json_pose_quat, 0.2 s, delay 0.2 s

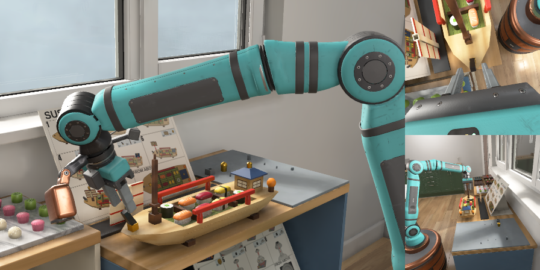R 599 405 121, 5 -44 -90, -99 -11 0, 42. Camera -448 1062 596, 74 -62 -25, -64 -77 2
{"arm": {"position": [0.599, 0.405, 0.121], "rotation": [0.151, 0.727, -0.648, 0.169], "gripper": 0.042}}

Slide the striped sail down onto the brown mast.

{"arm": {"position": [0.601, 0.389, 0.089], "rotation": [0.152, 0.727, -0.648, 0.169], "gripper": 0.035}}
